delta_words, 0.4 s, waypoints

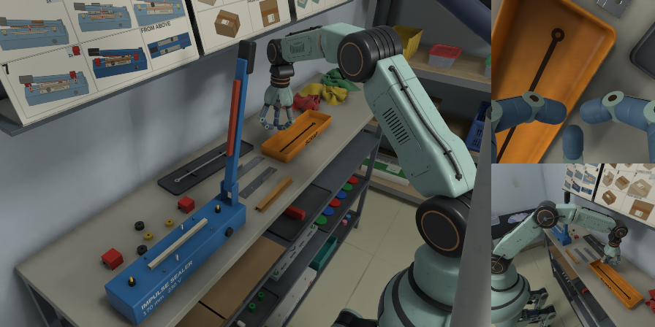R 107 584 1060, -3 100 -3, -80 0 60, 15, tips 0 -15 132, 13 8 133, -14 8 133. Base. Camera 1489, 1 57 82, 100 -1 0

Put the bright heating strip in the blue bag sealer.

R left 125 down 5 near 72 tipaway 7 cw 2 tipleft 8 close 1t500500500i500500500m500500500 B500500500
